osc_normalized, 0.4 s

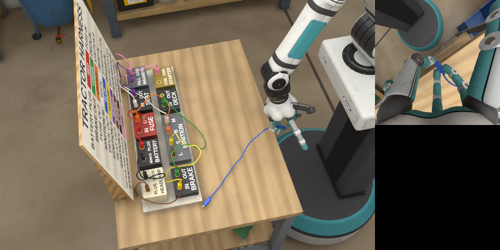R 337 97 68, -23 10 -97, 97 -4 -23, 20, tips 0 -18 147, 113 -37 129, 11 15 147, -12 14 147, -113 -37 129. Base. Camera 731 747 1171, -6 -55 -84, -98 18 -5

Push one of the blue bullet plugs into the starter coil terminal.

[0.003, -0.575, 0.007, -0.034, -0.148, 0.008, 0.94, 0.000, 0.000, 0.000, 0.000, 0.000, 0.000, 0.000, 0.000, 0.000, 0.011, 0.008, -0.005, 0.000, 0.000, 0.000, 0.000, 0.000, 0.000]
